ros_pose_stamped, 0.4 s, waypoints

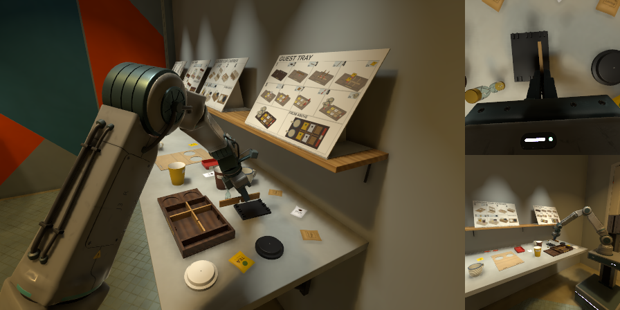R 385 -499 838, -2 -42 -91, -100 6 -1, 4. Base. Camera -189 -152 1264, 83 -42 -37, -45 -90 2
pose: {position: {x: 0.3849, y: -0.4986, z: 0.8380}, orientation: {x: 0.669, y: -0.711, z: 0.148, w: 0.154}}
gripper: {position: 0.0040}
base: {forward: 0.0000, left: 0.0000, turn_left: 0.000}

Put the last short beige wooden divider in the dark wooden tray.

pose: {position: {x: 0.3978, y: -0.3644, z: 0.8453}, orientation: {x: 0.700, y: -0.685, z: 0.144, w: 0.139}}
gripper: {position: 0.0001}
